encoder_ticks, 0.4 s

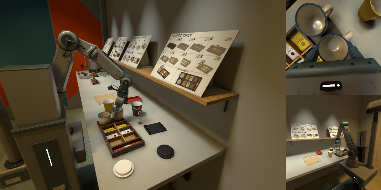R joints 74 18 -29 118 16 63 10, 32 -358 829, 16 24 -96, 85 -53 0, 76. Torso joints 354. Base. Camera -744 -148 1264, 83 -42 -37, -45 -89 2
2885,2250,1716,3394,2230,2767,2158,76,354,0,0,2048

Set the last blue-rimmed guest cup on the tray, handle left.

2889,2262,1719,3413,2239,2739,2144,98,354,0,0,2048
